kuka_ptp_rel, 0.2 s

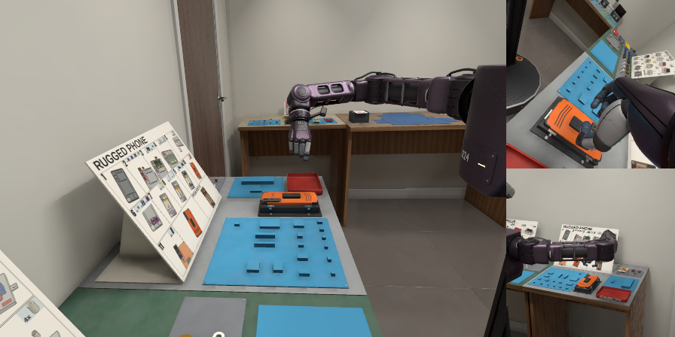R joints 91 67 -93 92 126 -76 -75, 446 -255 140, 0 0 -100, -10 100 0, 14, tips 14 21 90, 14 58 91, 5 37 62, -9 34 55, -18 33 50. Torso joints 620. Base. Camera 432 606 411, 18 -93 -32, -98 -18 -4

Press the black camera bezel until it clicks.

END
